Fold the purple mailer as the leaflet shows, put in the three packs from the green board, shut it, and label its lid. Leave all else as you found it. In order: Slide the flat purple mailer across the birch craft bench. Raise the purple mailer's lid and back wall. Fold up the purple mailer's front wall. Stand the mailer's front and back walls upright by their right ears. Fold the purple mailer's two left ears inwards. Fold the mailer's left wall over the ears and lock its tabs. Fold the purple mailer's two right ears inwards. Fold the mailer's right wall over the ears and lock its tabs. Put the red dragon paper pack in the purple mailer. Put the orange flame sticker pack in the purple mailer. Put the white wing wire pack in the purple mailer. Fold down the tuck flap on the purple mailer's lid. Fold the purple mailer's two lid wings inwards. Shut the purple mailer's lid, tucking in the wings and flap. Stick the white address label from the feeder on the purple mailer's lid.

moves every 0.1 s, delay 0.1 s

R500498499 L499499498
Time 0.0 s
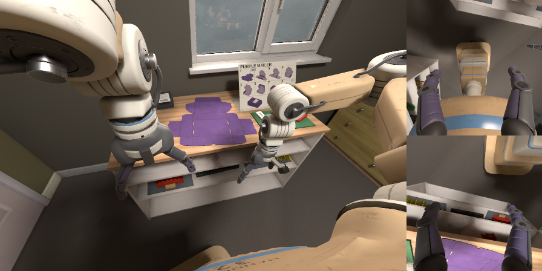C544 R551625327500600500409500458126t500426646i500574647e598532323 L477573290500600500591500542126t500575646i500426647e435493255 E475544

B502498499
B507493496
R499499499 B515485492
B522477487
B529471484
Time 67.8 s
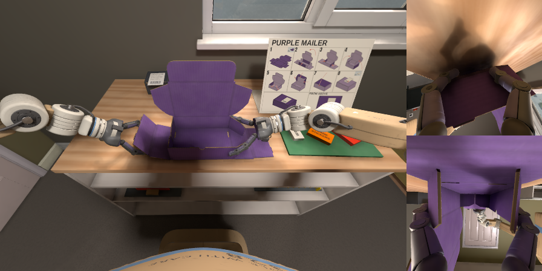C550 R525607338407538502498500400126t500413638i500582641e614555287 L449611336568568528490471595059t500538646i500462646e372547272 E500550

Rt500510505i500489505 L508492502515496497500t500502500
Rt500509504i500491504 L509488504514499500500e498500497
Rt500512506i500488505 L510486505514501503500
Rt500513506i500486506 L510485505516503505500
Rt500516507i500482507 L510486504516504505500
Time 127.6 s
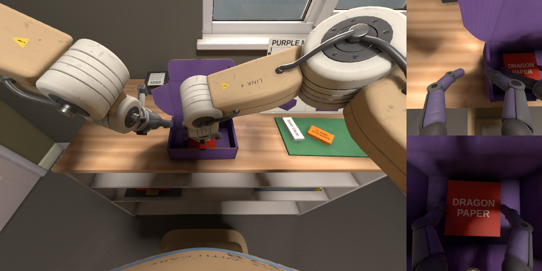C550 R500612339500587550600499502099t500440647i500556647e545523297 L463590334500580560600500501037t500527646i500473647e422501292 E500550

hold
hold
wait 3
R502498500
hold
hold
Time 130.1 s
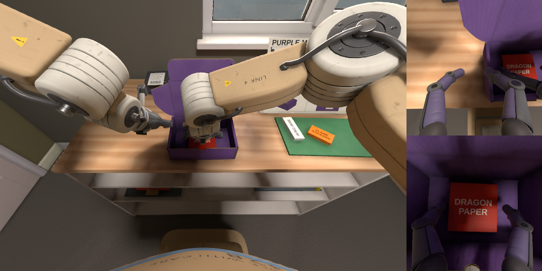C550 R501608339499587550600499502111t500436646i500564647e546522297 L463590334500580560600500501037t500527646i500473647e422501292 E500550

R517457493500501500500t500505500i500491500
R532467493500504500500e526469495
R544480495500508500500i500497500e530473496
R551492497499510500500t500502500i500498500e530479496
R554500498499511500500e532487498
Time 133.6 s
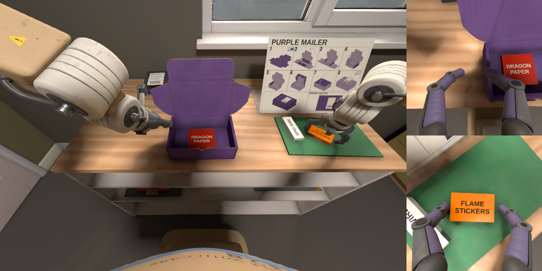C550 R618612345533587537574500433094t500444646i500555647e622526281 L462589334500580560600500501037t500527646i500473647e421501292 E500550

hold
Rt500505500i500496500
Ri500496500
Ri500496500
Rt500501500i500496500
Rt500499500i500499500
Rt500503500i500494500
Rt500507500i500488500
Rt500509500i500487500
Rt500511500i500486499
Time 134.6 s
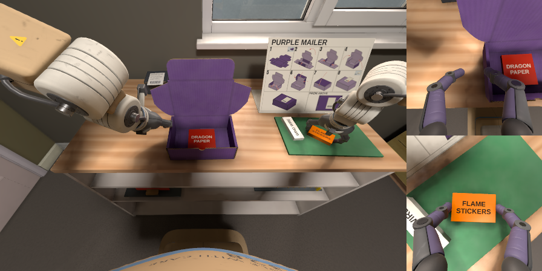C550 R618612345533587537574500433080t500450646i500547647e622526281 L462589334500580560600500501037t500527646i500473647e421501292 E500550

hold
Ri500486499
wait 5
R499497499
R499488499
R499477499
R499471499
R499473499
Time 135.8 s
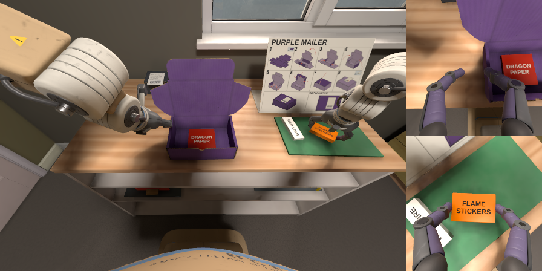C550 R618607345533587537574500433080t500451646i500547647e622524280 L462589334500580560600500501037t500527646i500473647e421501292 E500550

R499483499
hold
hold
hold
hold
hold
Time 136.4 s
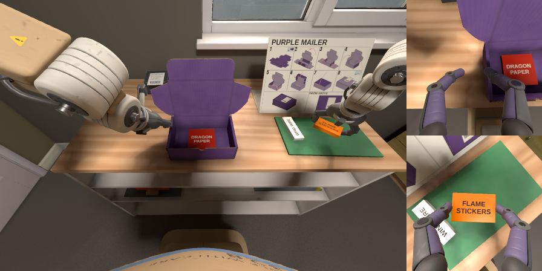C550 R618601345533587537574500433080t500451646i500547647e623521279 L462589334500580560600500501037t500527646i500473647e421501292 E500550

R498497499
hold
R498498499
hold
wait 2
R494486498501499500500
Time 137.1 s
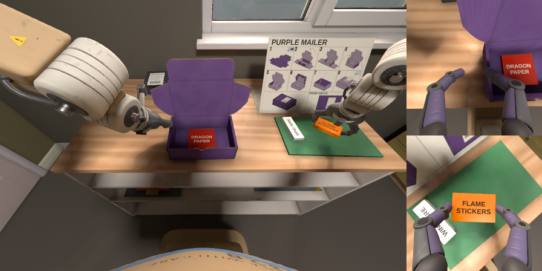C550 R617601345533587537574500433080t500451646i500547647e622520279 L462589334500580560600500501037t500527646i500473647e421501292 E500550

R487475498501498500500
R469478497500494500500e487485507
R453488496500491499500e477481514
R445494496500490499500e473483517 L499499499
R444497495499490500500e473490518
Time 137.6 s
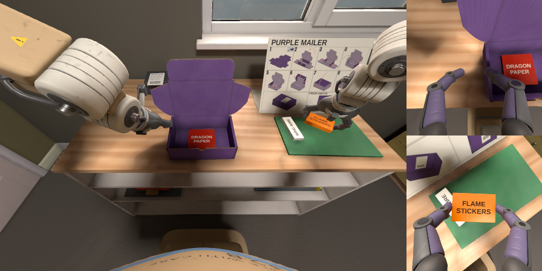C550 R603594344530586541580500441079t500451646i500547647e618514281 L462590334500580560600500501037t500527646i500473647e421501292 E500550

R444497495499489501500e469489517
R443497495500489501500e464486516
R445497496500489500500e464489515
R444497496500489500500e463494515
R444497495500489500500e464496513
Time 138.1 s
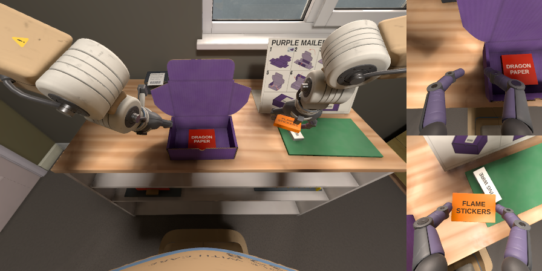C550 R573593342522586545591500458079t500451646i500547647e601507289 L463590334500580560600500501037t500527646i500473647e421501292 E500550

R445497495500489501500e464498511
R445497496500489501500
R443497496500489500500
R444497496500489500500
R444497495500489501500
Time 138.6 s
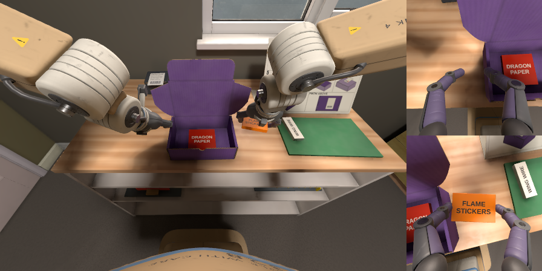C550 R543592341512586549597499476079t500451646i500547647e581505295 L463590334500580560600500501037t500527646i500473647e421501292 E500550

R445497495500489501500
R444497496500489500500
R446497496500489500500
R448500496500490501500
R456511497501492501500
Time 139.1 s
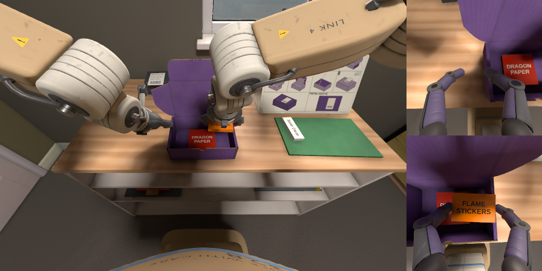C550 R513592339503587550600499496079t500451646i500547647e560507295 L463590334500580560600500501037t500527646i500473647e422501292 E500550

R466524498501495501500
R479532500
R491533501
R498528500
R500520499
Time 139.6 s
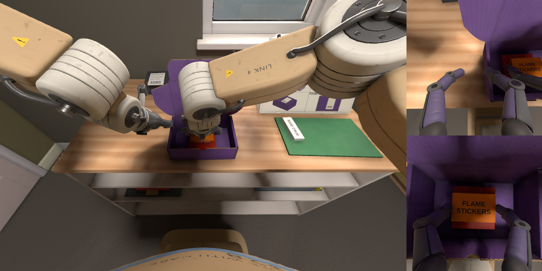C550 R500606339499587550600500502079t500451646i500547647e546517295 L463590334500580560600500501037t500527646i500473647e422501292 E500550

R501510499
R501502499500500500500
hold
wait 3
R502499499
R503499499
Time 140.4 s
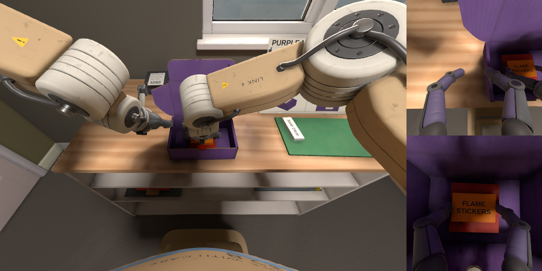C550 R500610339499587550600500502079t500451646i500547647e545521296 L463590334500580560600500501037t500527646i500473647e422501292 E500550

hold
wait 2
Rt500505500i500493500
Rt500500499i500500501
Rt500498500i500502500
Rt500496500i500504500
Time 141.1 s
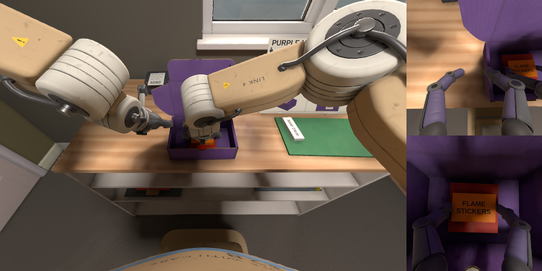C550 R500611339499587550600500502082t500450646i500549647e546521296 L463590334500580560600500501037t500527646i500473647e422501292 E500550

Rt500495500i500505499
Rt500497500
Ri500503500
hold
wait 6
R502490498
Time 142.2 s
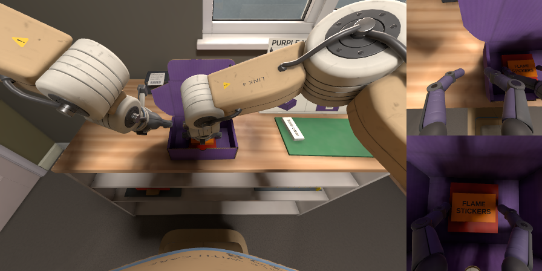C550 R500611339499587550600500502092t500445646i500554647e546521296 L463590334500580560600500501037t500527646i500473647e422501292 E500550

R503476497
R507464494
R514457491
R527463493t500514500i500489500
R542478497
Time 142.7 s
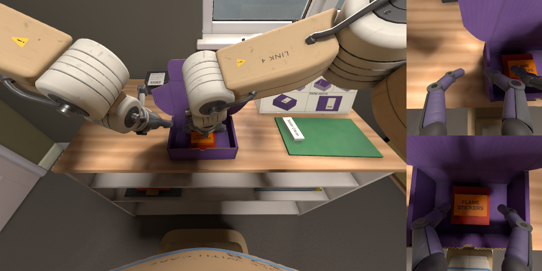C550 R503597337499586550600500502092t500445646i500554647e551512295 L463590334500580560600500501037t500527646i500473647e422501292 E500550

R552492501500499500500i500489500
R555499503i500488500
R555501502t500502500i500489500
R556502502499499499500t500503500i500495500
R555501503t500504500i500496500
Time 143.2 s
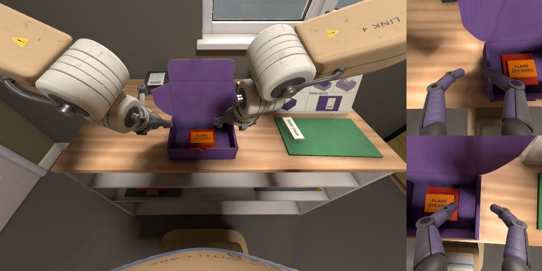C550 R529592337498586551600501503061t500459646i500537647e576507296 L463590334500580560600500501037t500527646i500473647e421501292 E500550

R556501503t500505500e553504487
R556501503t500505500e553506483
R555501503500499500500t500502500i500496499e551508479
R555502503t500505499i500490498e550512476
R555502503t500501500i500499500
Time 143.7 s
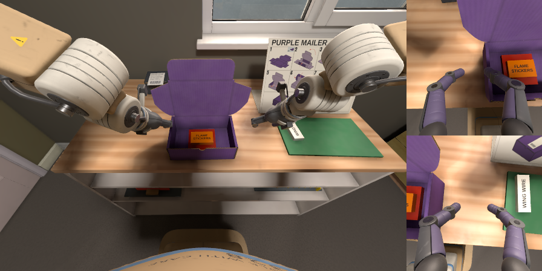C550 R558594340497587550600500505051t500465646i500533647e605509288 L463590334500580560600500501037t500527646i500473647e421501292 E500550

R555501503i500503500
R554500504500499499500i500505501
R550500503
R543500502
R529500501
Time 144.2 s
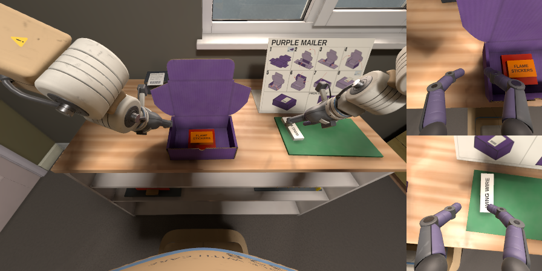C550 R587595342497587550600500507049t500467646i500533647e627518272 L463590334500580560600500501037t500527646i500473647e421501292 E500550

R513499500
hold
hold
hold
hold
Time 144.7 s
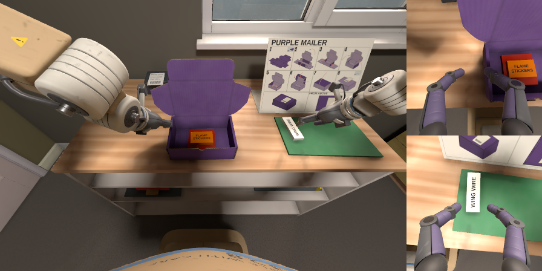C550 R595595342497587550600500506050t500467646i500533647e631520268 L462590334500580560600500501037t500527646i500473647e421501292 E500550

hold
R498498499
R497498499
hold
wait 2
R498510510
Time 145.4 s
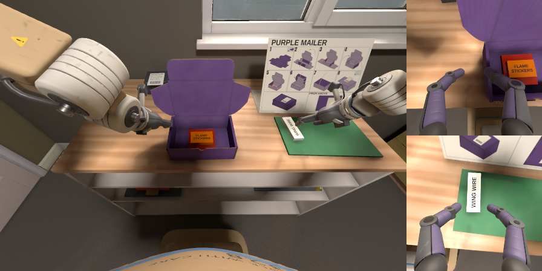C550 R594595342497587550600500506050t500467646i500533647e630520268 L462590334500580560600500501037t500527646i500473647e421501292 E500550

R497521520e489506519
R497528526e486510523
R497530525e485513523
R498528515e490515516
R499520505e496511507
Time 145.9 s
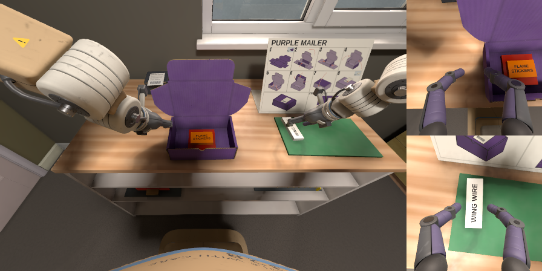C550 R593605351497587549600500506050t500467646i500533647e625524277 L462590334500580560600500501037t500527646i500473647e421501292 E500550

R500510500
hold
hold
Rt500505500i500495500
hold
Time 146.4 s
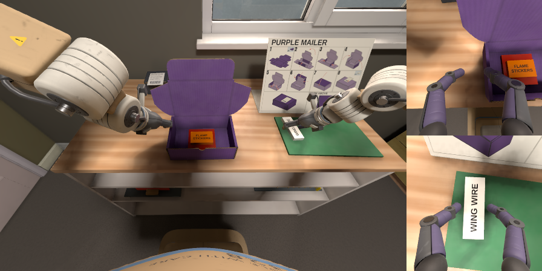C550 R593612354497587550600500506049t500467646i500533647e624526279 L462589334500580560600500501037t500527646i500473647e421501292 E500550

Rt500505500i500495500
Rt500505500i500495500
Rt500505500i500495500
Rt500501500i500498500
Rt500503499i500495498
Rt500506498i500489497
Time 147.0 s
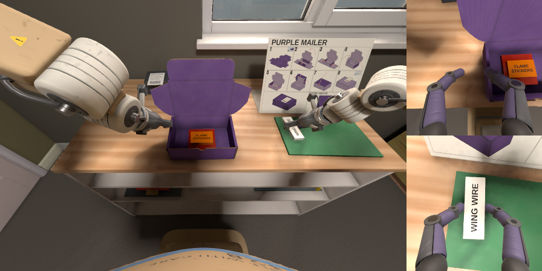C550 R593612354497587550600500506037t500473646i500527647e624527279 L462589334500580560600500501037t500527646i500473647e421501292 E500550

Rt500509497i500486496
hold
Rt500509498
hold
hold
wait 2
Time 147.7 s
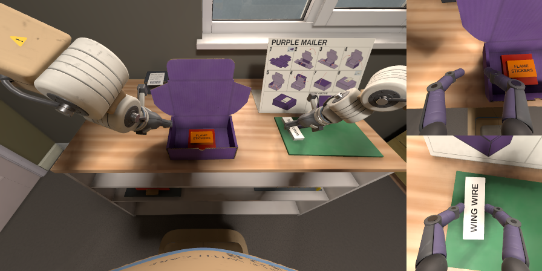C550 R593612354497587550600500506035t500474646i500526646e624527279 L462589334500580560600500501037t500527646i500473647e421501292 E500550

hold
R499497499
R499487499
R499477499
R499472499
R499473499
R499483498
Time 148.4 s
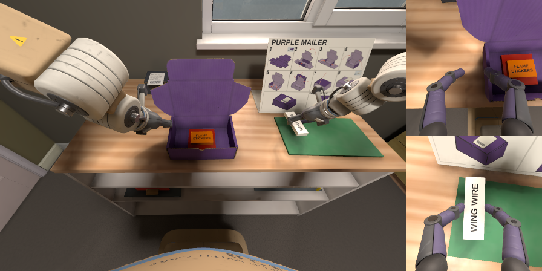C550 R593604354497587550600500507035t500474646i500526646e625523277 L462589334500580560600500501037t500527646i500473647e421501292 E500550

hold
R499497499
hold
R498496499
R495486498
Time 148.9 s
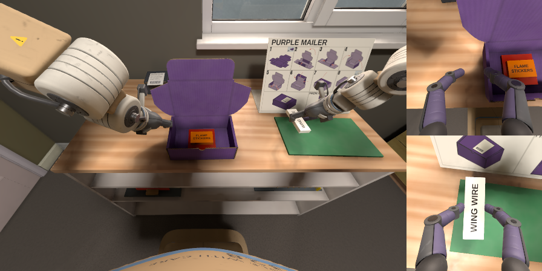C550 R593601354497587550600500506035t500474646i500526646e625521277 L462589334500580560600500501037t500527646i500473647e421501292 E500550

R489476495
R473478489
R457487483
R448492480500501500500e475486519
R447494480e469484521
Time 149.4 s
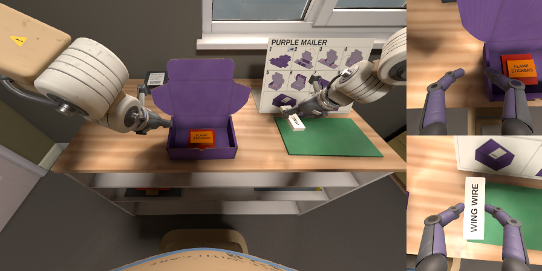C550 R580593349497587550600500506035t500474646i500526646e621516278 L462589334499580560600500501037t500527646i500473647e421501292 E500550

R448495481500501500500e464485522
R447496482
R445496485499501500500
R444497489
R445498492500501501500
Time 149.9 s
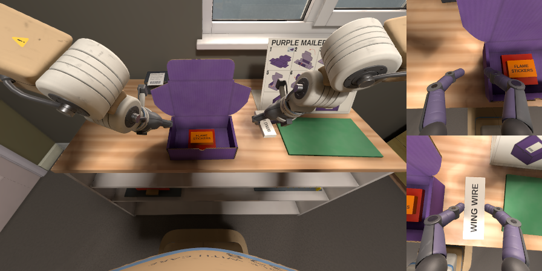C550 R555592341498587550600499505035t500474646i500526646e601509290 L463590334499580560600500501037t500527646i500473647e421501292 E500550

R445498493
R446497493e445495508
R444497493500500500500e443498505
R446497494500501500500e446503502
R446500494e447506499
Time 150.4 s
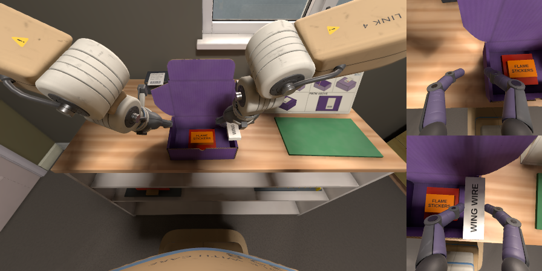C550 R523591337499587550600499503035t500474646i500526646e573506296 L463590334500580560600500501037t500527646i500473647e422501292 E500550

R451507497
R457514500
R470524504
R483529507
R493527505
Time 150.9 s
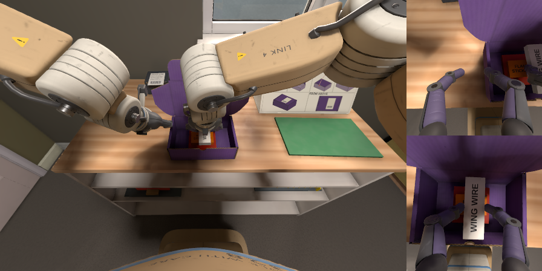C550 R501599338499587549600499502035t500474646i500526646e549513295 L463590334500580560600500501037t500527646i500473647e422501292 E500550

R499520502
R502510500
hold
hold
hold
